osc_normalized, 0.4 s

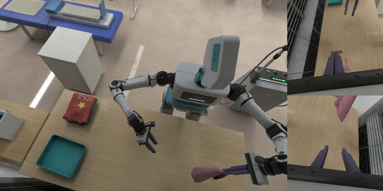R 467 -209 1029, 31 56 -77, 94 -5 34, 51. L 544 159 1196, 18 -56 -81, -98 -13 -14, 2. Base. Camera 664 -266 2100, -45 -7 -89, -20 98 2

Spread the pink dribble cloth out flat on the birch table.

[0.000, 0.000, 0.000, 0.000, 0.000, 0.000, 0.21, -0.129, -0.119, 0.214, 0.005, -0.056, -0.243, 1.00, 0.000, 0.000, 0.000]
